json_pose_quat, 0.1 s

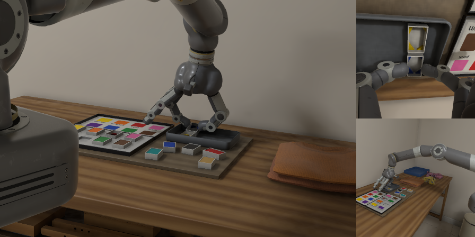R 843 244 35, 17 16 -97, -31 95 11, 20, tips 0 -24 158, 30 112 167, 0 20 161, -30 112 167. Camera -237 -502 374, 78 58 -24, 60 -80 6
{"arm": {"position": [0.843, 0.244, 0.035], "rotation": [0.096, -0.150, 0.982, 0.069], "gripper": 0.020, "thumb": [0.000, -0.024, 0.158], "index": [0.030, 0.112, 0.167], "middle": [0.000, 0.020, 0.161], "ring": [-0.030, 0.112, 0.167]}}

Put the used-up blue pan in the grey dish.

{"arm": {"position": [0.843, 0.244, 0.030], "rotation": [0.097, -0.150, 0.981, 0.069], "gripper": 0.018, "thumb": [0.000, -0.023, 0.158], "index": [0.030, 0.111, 0.168], "middle": [0.000, 0.019, 0.161], "ring": [-0.030, 0.111, 0.168]}}
